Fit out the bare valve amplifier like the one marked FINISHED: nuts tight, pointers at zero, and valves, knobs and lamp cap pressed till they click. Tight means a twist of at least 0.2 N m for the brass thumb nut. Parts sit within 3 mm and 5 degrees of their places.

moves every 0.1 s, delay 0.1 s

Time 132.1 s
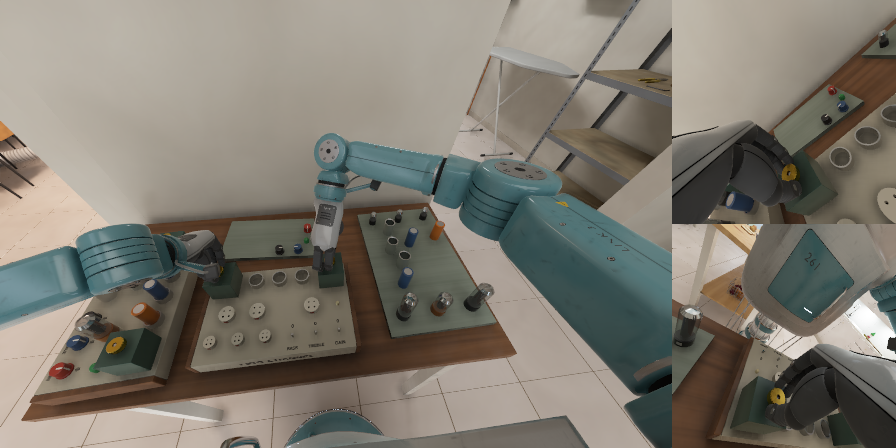C547 R495606325499600499481499402021t515527625i521564626m504562625e554552313 L435606318501600501524501403021t514473625i521435626m504438626e376562259 E494547

R501500501501533499500t500501500m500495500 L500501500499533501500t502488497i500508498m500502498
R501501501501546500500t500502500i500498500m500499500e547502498 L500501499499545501500t501485496i500510497
R501501501500550500500t500508498i500494498m500498498 L500500499500549500500m501503498
R501500501500549500500t501513496i500490497m501496497 L500500500500549499500t501485496i499512496m501504498e491482486
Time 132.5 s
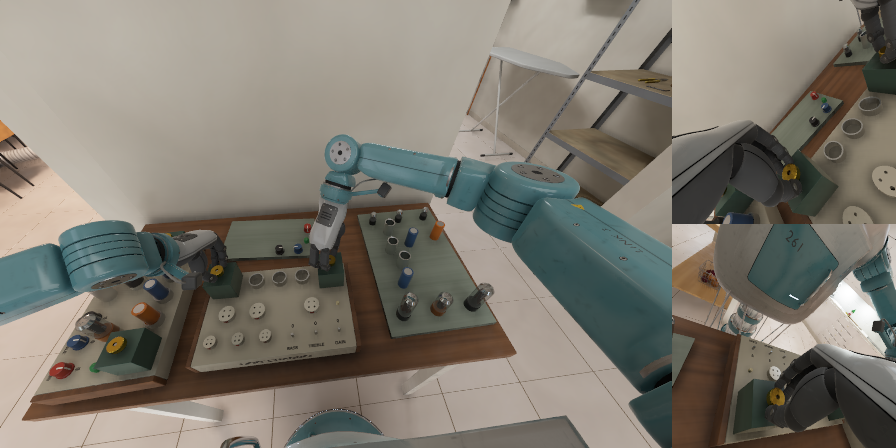C547 R495606326500600501446501416021t515527625i521565626m504560626e566553313 L435606318500600500485499401018t515471624i521436626m504438625e371558252 E494547

R501500500500547500500t502517495i499488496m501494497 L500500500500547499500t501484496i499513496m501505498
R501499500500546501500 L500500500500545500500
R501499500500544501500t503515496e530486492 L500500500500543500500
R501499499500543501500 L500500500500542500500
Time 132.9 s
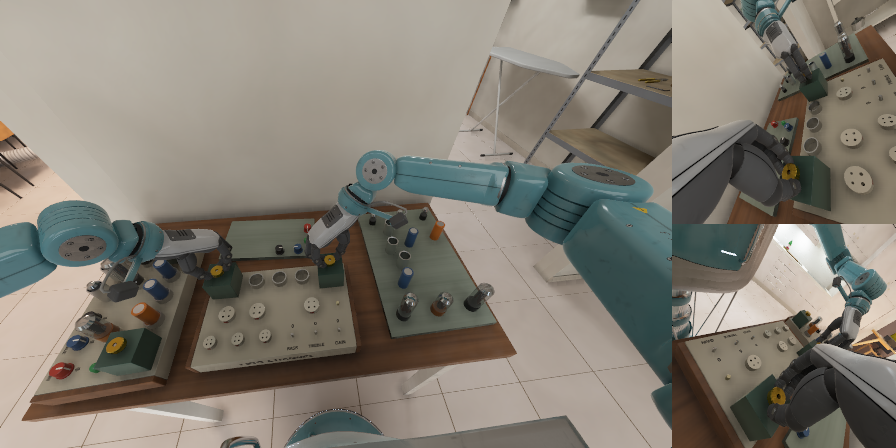C547 R495606326501600500405501469017t514529624i521563625m504560625e582551310 L435606318500600500426500432018t514470624i522436626m504438625e369553249 E494547

R500499499500542501500e515491495 L500500500500542500500
R500500499500541501500 L500500499500542500500
R500500498500542500500 L500500499500542500500
R500499498500546500500 L500500500500545500500
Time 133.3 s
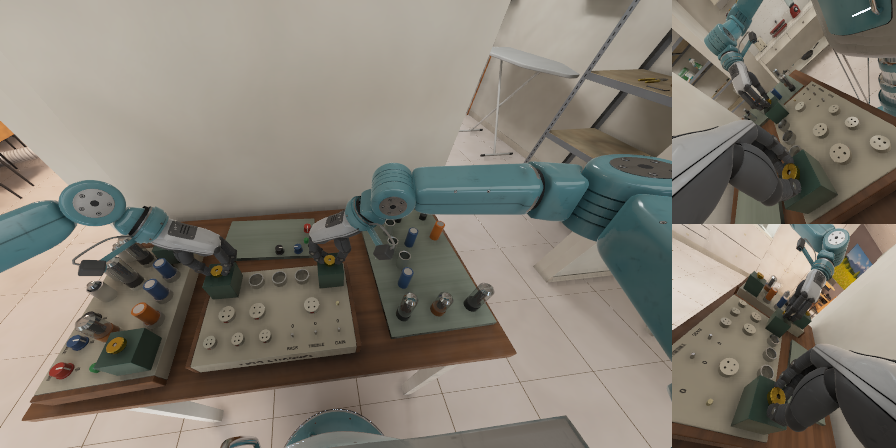C547 R495606326501600500404501529017t514529624i521563625m504560625e589547308 L435606319500600500401500486018t514470624i522436626m504438625e373555258 E494547

R500499499501550501500 L500500500501549501500e525502537
R499499499501551501500 L500500499501551501500e527496538
R499499499501552501500 L500500499500551501500
R499499499501552500500 L500500500500551501500
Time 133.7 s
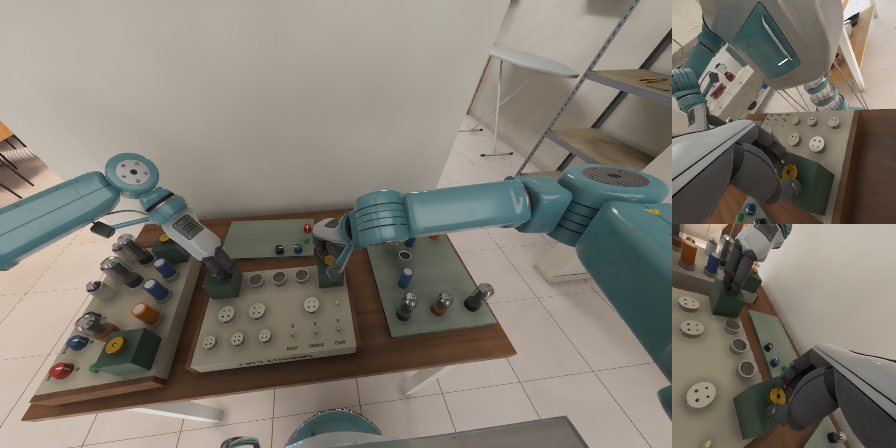C547 R495606326501600499452501588017t514529624i521563625m504559625e579554310 L435605318501600501420500560018t514470625i522437626m504438625e386556276 E494547

R498499499501548500500t503511497i500492497m500496498 L500500500500547501500t502488497i499509498m500503499e527492527
Rt501504499i500497499m500499499 Lt501496499i500503499m500501500
R498499499501501500500t500499500i500501500m500501500 L499500500500501501500t500501500i500499500m500499500
R499499499501476500500i500502500m500501500e522491498 L499501499500476500500i500499500m500498500
